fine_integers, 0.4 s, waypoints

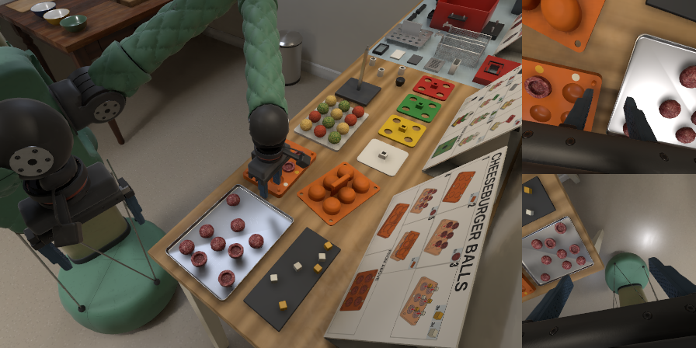R 637 77 1139, 0 0 -100, 0 -100 0, 110. L 599 457 917, -1 1 -100, 20 -98 -1, 45. Base. Camera 1010 108 1579, -52 41 -75, 65 76 -4
63732,7716,113877,31386,-3,-40,11000,59899,45703,91673,-31197,-3174,114,4539,0,0,0

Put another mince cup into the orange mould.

63740,7673,113874,31397,-1,-53,11000,65843,30907,91587,-31270,-3192,62,4539,-4,2,-4
